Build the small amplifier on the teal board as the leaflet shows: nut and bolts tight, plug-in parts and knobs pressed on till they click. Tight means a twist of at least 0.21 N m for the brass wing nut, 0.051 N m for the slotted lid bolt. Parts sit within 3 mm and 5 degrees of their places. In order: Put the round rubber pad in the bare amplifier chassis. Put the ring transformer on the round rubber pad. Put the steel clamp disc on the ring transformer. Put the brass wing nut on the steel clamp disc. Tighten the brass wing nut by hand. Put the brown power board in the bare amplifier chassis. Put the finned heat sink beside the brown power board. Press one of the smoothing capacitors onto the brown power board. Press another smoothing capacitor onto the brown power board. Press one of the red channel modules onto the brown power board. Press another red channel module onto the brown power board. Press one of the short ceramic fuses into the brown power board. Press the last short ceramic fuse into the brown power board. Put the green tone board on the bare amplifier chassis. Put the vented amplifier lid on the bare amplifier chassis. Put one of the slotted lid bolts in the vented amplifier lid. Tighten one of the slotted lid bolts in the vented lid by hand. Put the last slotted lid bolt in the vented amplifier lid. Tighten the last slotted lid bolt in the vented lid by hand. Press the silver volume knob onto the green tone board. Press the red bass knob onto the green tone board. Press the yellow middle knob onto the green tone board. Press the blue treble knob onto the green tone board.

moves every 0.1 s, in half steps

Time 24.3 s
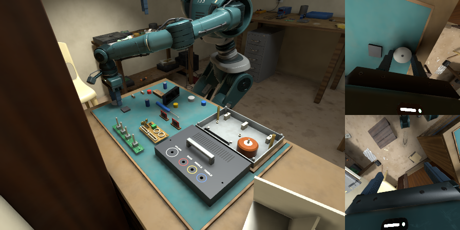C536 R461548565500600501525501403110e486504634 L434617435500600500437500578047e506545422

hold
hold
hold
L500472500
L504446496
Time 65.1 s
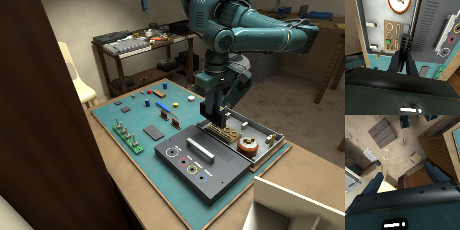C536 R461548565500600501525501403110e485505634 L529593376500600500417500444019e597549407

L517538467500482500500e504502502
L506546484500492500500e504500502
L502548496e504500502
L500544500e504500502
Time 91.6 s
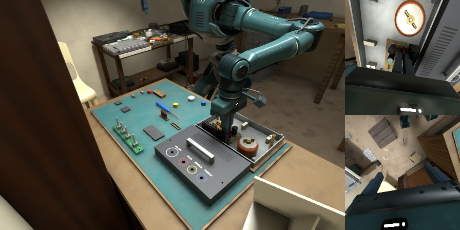C536 R461548565500600501525501403110e485505634 L540611371502600500422501438005e603549410

hold
hold
L500512500e502508502
L500516500
L500518500
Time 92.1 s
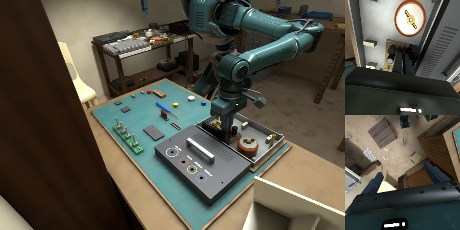C536 R461548565500600501525500403110e485505634 L540611371502600500422501438005e603550411

L500518500
L500518500
hold
hold
L500506500
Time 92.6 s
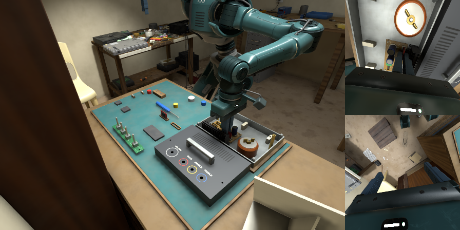C536 R461548565500600501525500403110e485505634 L540612371502600500422501438005e603550411

L500502500500500500510
L500502500500500500505
hold
hold
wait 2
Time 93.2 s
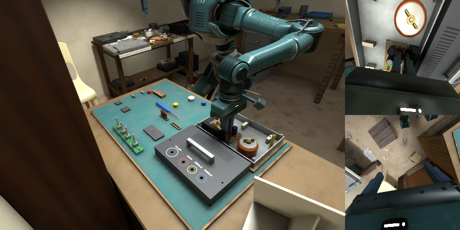C536 R461548565500600501525501403110e485505634 L540612371502600500422501438009e603550411

L500472500
L496446502
L482436511
L461440525500500500508
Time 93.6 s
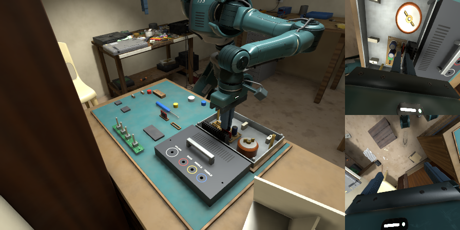C536 R461548565500600501525501403110e485505634 L539603372501600500422501438009e603549410

L433464542e465496479
L410490557e451496472
L396504565
L396506565502498502500
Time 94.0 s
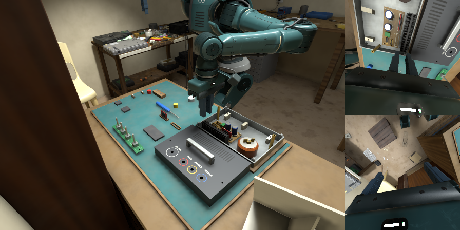C536 R461548565500600501525501403110e485505634 L522599383502600500422501438017e593548405

L398506565
L398506565
L398508567
L404508561500500502500
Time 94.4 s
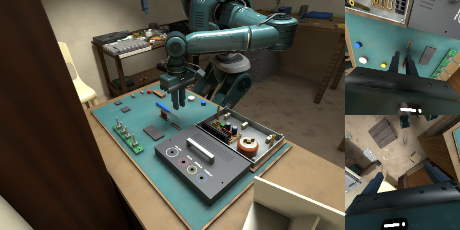C536 R461548565500600501525501403110e485505634 L500600397501600500422501437017e575543399

L424516548
L447526532
L473536517
L490540506
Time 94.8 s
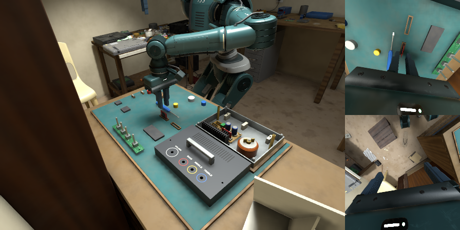C536 R460548565500600501525501403110e485505634 L488606405501600500422500437017e562541398

L500528500
hold
hold
hold
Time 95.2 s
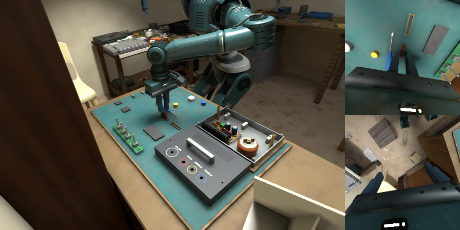C536 R461548565500600501525501403110e485505634 L488609405500600500422500437017e562542398

hold
L498512500
L496522502
L498526502
L500522500
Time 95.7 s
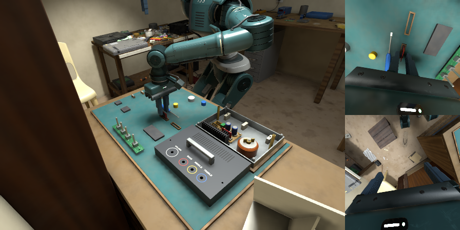C536 R460548565500600501525501403110e485505634 L488613405500600500422500437017e561542398

L500514500
hold
L500500500
L500500500500500500483
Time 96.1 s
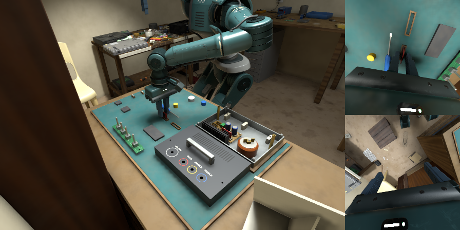C536 R461548565500600501525501403110e485505634 L488614405500600500422500437017e561543398

hold
hold
hold
hold
hold
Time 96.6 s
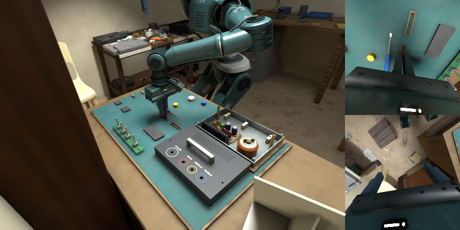C536 R461548565500600501525501403110e485505634 L488614405500600500422500437005e561543398

L500472500
L506446498
L528434487
L555440472
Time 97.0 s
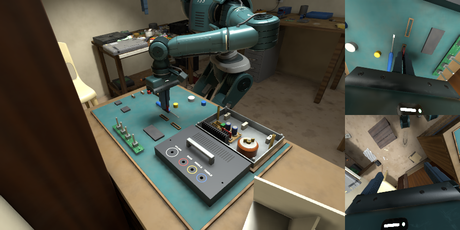C536 R460548565500600501525501403110e485505634 L490605404500600500422500437005e565542398

L581454457
L600468447
L608474443e601524527
L612476441e597530533
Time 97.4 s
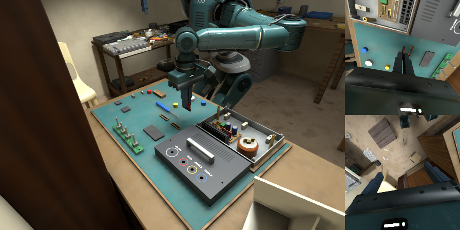C536 R461548565500600501525501403110e485505634 L513596392500600500422500437005e584545402

L606480445e585530535
L598488449e571522534
L573508462e551516528
L545530475e531512519
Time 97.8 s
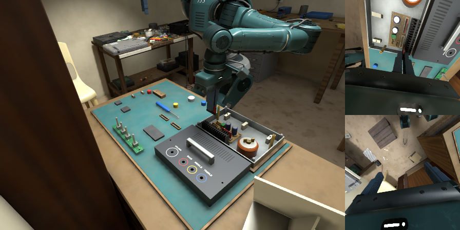C536 R461548565500600501525501403110e485505634 L531596382500600501422500437005e600550408

L520546487
L508552494
L502552500
L500548500
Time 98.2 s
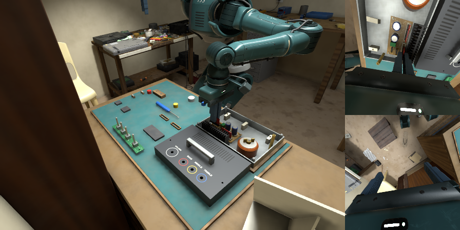C536 R461548565500600501525501403110e485505634 L532607381500600500422501437005e602550410

L498530500
hold
hold
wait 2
L500504500500502498500
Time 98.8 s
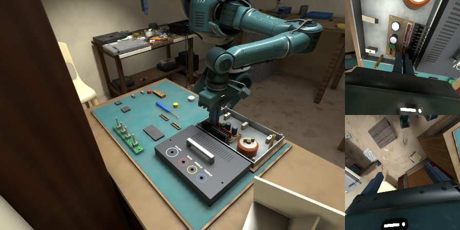C536 R461548565500600501525501403110e485505634 L532609381500600500422500437005e602550410

L500508500
L500512498
L500512500
L500510500
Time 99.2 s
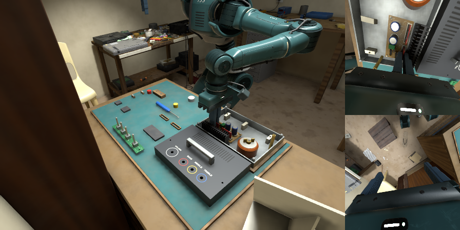C536 R461548565500600501525501403110e485505634 L532610381501600500422501438005e601550409

hold
hold
L500512500
L500516500
L500518500
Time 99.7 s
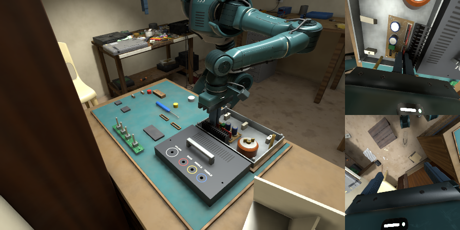C536 R461548565500600501525500403110e485505634 L532611381501600500422501438005e601550409

L500518500
hold
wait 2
L500506500
L500502500502500500510
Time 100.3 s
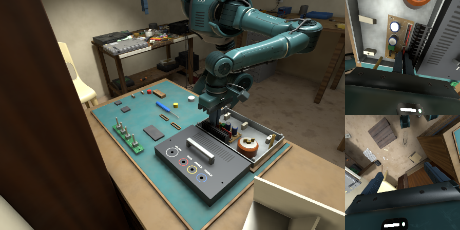C536 R461548565500600501525501403110e485505634 L532612381501600500422501438005e601549409

L500500500502500500505
hold
hold
hold
hold
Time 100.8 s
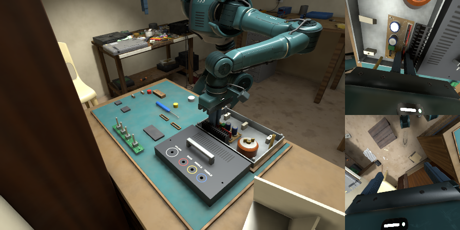C536 R461548565500600501525501403110e485505634 L532612381501600501422501438009e601549409

L500472500e502508502
L496446502
L479434517
L459444535500500498508
